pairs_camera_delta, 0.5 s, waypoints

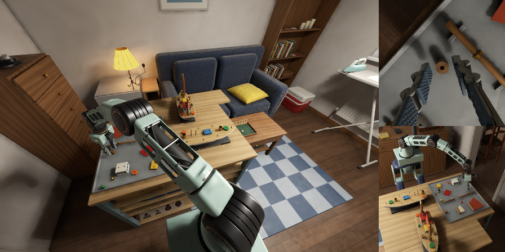R -480 141 794, -16 67 73, 24 -69 68, 38. Base. Head -16 45. Camera 1533, 0 -71 -71

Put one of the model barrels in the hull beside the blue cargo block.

position x=+0 y=+14 z=+14 rotation rx=+0.2 ry=-0.2 rz=-0.8 | base forward=+0 left=+0 turn_left=+0.0 | head pan=+0.5 tilt=-0.3
